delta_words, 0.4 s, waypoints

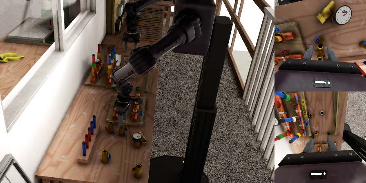R 8 841 1920, 0 100 0, 100 0 -10, 46. L -17 1001 1361, 0 100 0, -34 0 -94, 46. Base. Camera 1097, 3 51 86, 100 -6 0

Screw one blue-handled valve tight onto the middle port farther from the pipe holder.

R right 0 L left 2 down 40 ccw 2
